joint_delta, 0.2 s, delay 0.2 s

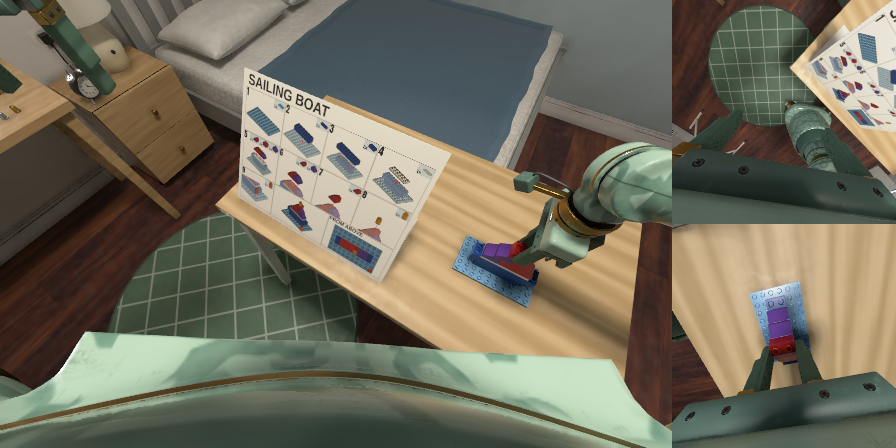R joints 62 79 -72 131 102 -98 -157, 338 -353 108, 0 0 -100, 87 -49 0, 31. L joints 133 68 -102 109 157 -131 90, 415 329 379, 0 0 -100, 0 -100 0, 110. Torso joints 282. Base. Camera 139 -21 560, 47 4 -88, 5 -100 -2

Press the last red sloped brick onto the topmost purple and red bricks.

R500497499498501498501511 B500500500
